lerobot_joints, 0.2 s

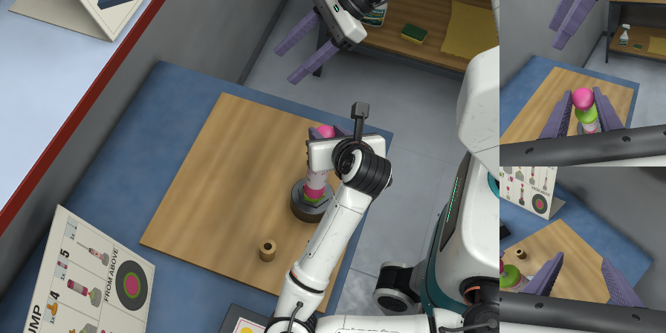R joints 134 60 -110 108 -70 57 8, 530 -181 323, 55 45 -71, 64 -77 0, 71. L joints 75 19 -43 124 -110 92 30, 408 -60 296, 39 -67 -64, -87 -50 -1, 38. Torso joints 294. Base. Camera 302 650 1239, 19 -52 -84, -93 -36 1
{"right_j1.pos": 134.3, "right_j2.pos": 59.6, "right_j3.pos": -109.6, "right_j4.pos": 107.7, "right_j5.pos": -69.7, "right_j6.pos": 57.1, "right_j7.pos": 8.4, "right_grip.pos": 55, "left_j1.pos": 74.5, "left_j2.pos": 18.5, "left_j3.pos": -42.7, "left_j4.pos": 123.9, "left_j5.pos": -110.3, "left_j6.pos": 91.6, "left_j7.pos": 30.2, "left_grip.pos": 30, "t1.pos": 294.1, "forward.pos": 0.0, "left.pos": 0.0, "turn_left.pos": 0.0}

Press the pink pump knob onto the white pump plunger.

{"right_j1.pos": 134.4, "right_j2.pos": 59.5, "right_j3.pos": -109.5, "right_j4.pos": 107.6, "right_j5.pos": -69.5, "right_j6.pos": 57.3, "right_j7.pos": 8.4, "right_grip.pos": 55, "left_j1.pos": 74.8, "left_j2.pos": 18.3, "left_j3.pos": -42.9, "left_j4.pos": 123.4, "left_j5.pos": -110.3, "left_j6.pos": 91.8, "left_j7.pos": 30.2, "left_grip.pos": 22, "t1.pos": 293.6, "forward.pos": -0.1, "left.pos": 0.0, "turn_left.pos": 0.0}
